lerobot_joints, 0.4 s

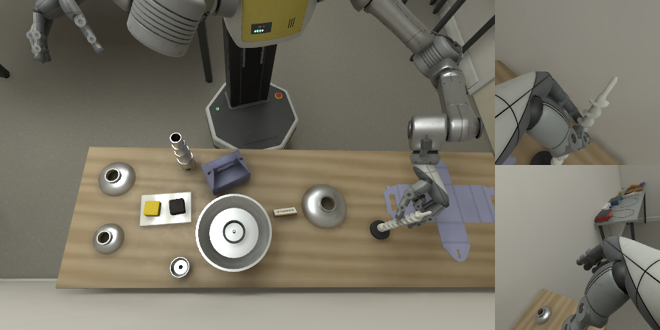R joints 114 34 69 139 -71 -108 -36, 280 -554 372, 81 -4 -58, -5 -100 -1, 104, tips 9 -10 133, 25 112 135, 7 113 135, -11 113 131. L joints 57 48 -37 85 -139 48 -80, 823 144 182, 47 -70 -53, -83 -56 0, 9, tips 15 -32 134, 17 -64 136, 7 -49 68, -11 -46 60. Torso joints 602. Camera 819 -304 845, -34 13 -93, 27 96 4
{"right_j1.pos": 114.3, "right_j2.pos": 34.3, "right_j3.pos": 69.3, "right_j4.pos": 139.4, "right_j5.pos": -71.3, "right_j6.pos": -107.5, "right_j7.pos": -35.9, "right_grip.pos": 100, "right_thumb_x.pos": 8.8, "right_thumb_y.pos": -9.9, "right_thumb_z.pos": 133.1, "right_index_x.pos": 24.9, "right_index_y.pos": 112.2, "right_index_z.pos": 134.9, "right_middle_x.pos": 6.5, "right_middle_y.pos": 112.7, "right_middle_z.pos": 135.4, "right_ring_x.pos": -11.4, "right_ring_y.pos": 113.1, "right_ring_z.pos": 131.4, "left_j1.pos": 57.1, "left_j2.pos": 48.1, "left_j3.pos": -36.8, "left_j4.pos": 85.2, "left_j5.pos": -138.6, "left_j6.pos": 48.3, "left_j7.pos": -80.1, "left_grip.pos": 8, "left_thumb_x.pos": 15.5, "left_thumb_y.pos": -31.6, "left_thumb_z.pos": 133.9, "left_index_x.pos": 16.8, "left_index_y.pos": -64.4, "left_index_z.pos": 135.5, "left_middle_x.pos": 7.0, "left_middle_y.pos": -48.5, "left_middle_z.pos": 68.0, "left_ring_x.pos": -11.1, "left_ring_y.pos": -46.1, "left_ring_z.pos": 60.4, "t1.pos": 602.1}

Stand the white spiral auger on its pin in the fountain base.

{"right_j1.pos": 114.3, "right_j2.pos": 34.3, "right_j3.pos": 69.3, "right_j4.pos": 139.4, "right_j5.pos": -71.3, "right_j6.pos": -107.5, "right_j7.pos": -36.0, "right_grip.pos": 100, "right_thumb_x.pos": 8.8, "right_thumb_y.pos": -9.9, "right_thumb_z.pos": 133.1, "right_index_x.pos": 24.9, "right_index_y.pos": 112.2, "right_index_z.pos": 134.9, "right_middle_x.pos": 6.5, "right_middle_y.pos": 112.7, "right_middle_z.pos": 135.4, "right_ring_x.pos": -11.4, "right_ring_y.pos": 113.0, "right_ring_z.pos": 131.4, "left_j1.pos": 63.1, "left_j2.pos": 42.8, "left_j3.pos": -38.9, "left_j4.pos": 85.9, "left_j5.pos": -136.6, "left_j6.pos": 51.6, "left_j7.pos": -81.0, "left_grip.pos": 0, "left_thumb_x.pos": 16.5, "left_thumb_y.pos": -48.6, "left_thumb_z.pos": 128.9, "left_index_x.pos": 19.9, "left_index_y.pos": -48.3, "left_index_z.pos": 130.1, "left_middle_x.pos": 6.9, "left_middle_y.pos": -48.0, "left_middle_z.pos": 68.3, "left_ring_x.pos": -11.1, "left_ring_y.pos": -45.6, "left_ring_z.pos": 60.6, "t1.pos": 602.1}
